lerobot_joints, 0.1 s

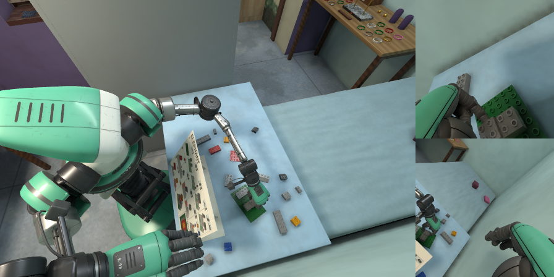R joints 111 18 -21 79 72 -114 -5, 523 -111 1257, 18 8 -98, 56 81 16, 96, tips 15 -12 123, 21 106 124, 4 106 125, -13 107 122, -28 104 102. L joints 82 53 -79 87 68 -46 14, 646 228 752, 1 1 -100, -92 40 -1, 16, tips 17 -25 124, 16 -65 126, 6 -45 63, -10 -43 56, -22 -42 51. Torso joints 155. Base. Camera 605 -72 1697, -30 43 -85, 84 54 -3
{"right_j1.pos": 111.2, "right_j2.pos": 17.7, "right_j3.pos": -21.3, "right_j4.pos": 78.6, "right_j5.pos": 71.6, "right_j6.pos": -114.1, "right_j7.pos": -5.0, "right_grip.pos": 100, "right_thumb_x.pos": 14.9, "right_thumb_y.pos": -12.0, "right_thumb_z.pos": 123.1, "right_index_x.pos": 21.1, "right_index_y.pos": 105.7, "right_index_z.pos": 124.2, "right_middle_x.pos": 4.0, "right_middle_y.pos": 106.3, "right_middle_z.pos": 125.3, "right_ring_x.pos": -12.5, "right_ring_y.pos": 106.7, "right_ring_z.pos": 121.6, "right_little_x.pos": -28.2, "right_little_y.pos": 104.4, "right_little_z.pos": 102.2, "left_j1.pos": 82.0, "left_j2.pos": 53.0, "left_j3.pos": -78.7, "left_j4.pos": 87.0, "left_j5.pos": 67.9, "left_j6.pos": -46.1, "left_j7.pos": 14.1, "left_grip.pos": 16, "left_thumb_x.pos": 16.5, "left_thumb_y.pos": -24.7, "left_thumb_z.pos": 123.9, "left_index_x.pos": 16.2, "left_index_y.pos": -65.2, "left_index_z.pos": 125.7, "left_middle_x.pos": 6.2, "left_middle_y.pos": -45.2, "left_middle_z.pos": 62.9, "left_ring_x.pos": -9.8, "left_ring_y.pos": -43.1, "left_ring_z.pos": 56.2, "left_little_x.pos": -22.1, "left_little_y.pos": -41.9, "left_little_z.pos": 51.3, "t1.pos": 155.5, "forward.pos": 0.0, "left.pos": 0.0, "turn_left.pos": 0.0}

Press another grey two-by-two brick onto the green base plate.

{"right_j1.pos": 111.2, "right_j2.pos": 17.7, "right_j3.pos": -21.3, "right_j4.pos": 78.5, "right_j5.pos": 71.6, "right_j6.pos": -114.0, "right_j7.pos": -5.1, "right_grip.pos": 100, "right_thumb_x.pos": 14.9, "right_thumb_y.pos": -12.0, "right_thumb_z.pos": 123.1, "right_index_x.pos": 21.1, "right_index_y.pos": 105.6, "right_index_z.pos": 124.3, "right_middle_x.pos": 3.9, "right_middle_y.pos": 106.3, "right_middle_z.pos": 125.3, "right_ring_x.pos": -12.6, "right_ring_y.pos": 106.7, "right_ring_z.pos": 121.6, "right_little_x.pos": -28.2, "right_little_y.pos": 104.3, "right_little_z.pos": 102.2, "left_j1.pos": 82.0, "left_j2.pos": 52.6, "left_j3.pos": -78.7, "left_j4.pos": 86.3, "left_j5.pos": 69.1, "left_j6.pos": -46.1, "left_j7.pos": 11.1, "left_grip.pos": 1, "left_thumb_x.pos": 18.0, "left_thumb_y.pos": -46.5, "left_thumb_z.pos": 117.2, "left_index_x.pos": 19.0, "left_index_y.pos": -42.8, "left_index_z.pos": 117.9, "left_middle_x.pos": 6.2, "left_middle_y.pos": -45.3, "left_middle_z.pos": 63.0, "left_ring_x.pos": -9.9, "left_ring_y.pos": -43.3, "left_ring_z.pos": 56.1, "left_little_x.pos": -21.8, "left_little_y.pos": -42.0, "left_little_z.pos": 51.2, "t1.pos": 155.6, "forward.pos": 0.0, "left.pos": -0.1, "turn_left.pos": 0.0}
